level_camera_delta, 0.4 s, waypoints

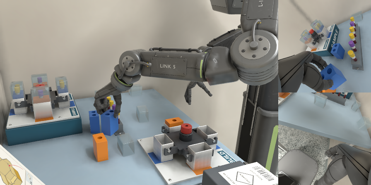R 272 449 1082, 38 90 -22, -92 39 0, 81, tips 13 -10 103, 18 89 104, 3 90 105, -11 90 102, -24 88 86. L -93 351 727, 0 100 0, 91 0 -41, 28, tips 13 -19 104, 20 -59 105, 6 -60 105, -8 -34 50, -18 -33 45. Base. Camera 1287, 0 36 93, 100 0 0

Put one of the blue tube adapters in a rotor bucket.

R500500500t500500500 L573480468501459500485t502483495i499510498m500509497r500499498l500499499
